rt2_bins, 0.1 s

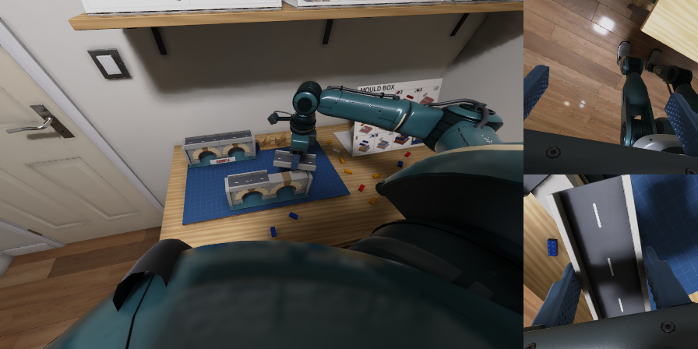R 418 -316 994, 0 0 -100, 81 -59 0, 55. L 300 301 1193, 0 0 -100, 0 -100 0, 110. Base. Head -26 50. Camera 98 -34 1409, 57 -28 -77, -44 -90 0

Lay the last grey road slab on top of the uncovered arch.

0 126 133 125 128 129 147 145 128 128 128 128 128 128 0 128 128 128 128 128
